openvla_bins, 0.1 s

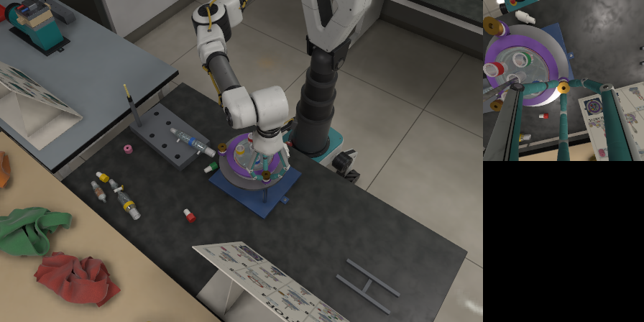R 72 37 1122, 3 57 82, 7 82 -57, 24, tips 0 -18 199, 16 9 199, -16 9 199. Base. Camera 1130, -2 -57 -82

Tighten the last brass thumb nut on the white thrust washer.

128 128 128 128 133 137 11 128 128 128 128 128 128 128 128 128 128 128 128
